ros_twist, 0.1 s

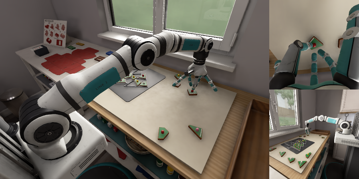R 759 -197 70, -8 -3 -100, 92 39 -8, 25, tips 0 -21 147, 112 -36 130, 12 16 147, -12 17 147, -112 -37 130. Base. Camera 47 -381 613, 56 53 -63, 64 -76 -7

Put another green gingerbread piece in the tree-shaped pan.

twist: {linear: {x: 0.001, y: -0.001, z: -0.070}, angular: {x: 0.01, y: -0.04, z: 0.00}}
gripper: {position: 0.021}
thumb: {thumb_x: 0.000, thumb_y: 0.028, thumb_z: -0.002}
index: {index_x: -0.008, index_y: -0.003, index_z: 0.010}
middle: {middle_x: -0.018, middle_y: -0.017, middle_z: -0.011}
ring: {ring_x: 0.013, ring_y: -0.020, ring_z: -0.010}
little: {little_x: 0.011, little_y: 0.006, little_z: 0.011}
cmd_vel: {linear: {x: 0.000, y: 0.000}, angular: {z: 0.00}}
